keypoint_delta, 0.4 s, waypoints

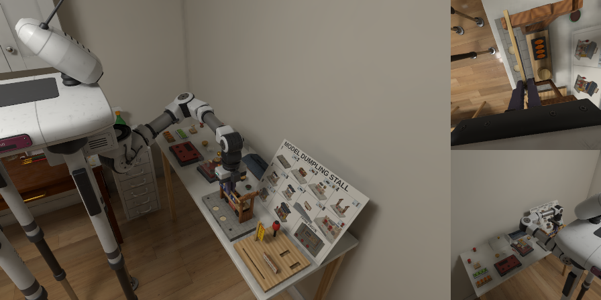R 28 705 754, 0 100 -1, 87 0 50, 9. Base. Camera 862, 1 56 83, 100 -1 0

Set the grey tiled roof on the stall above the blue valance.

R501501499472499487525499518 B500500500
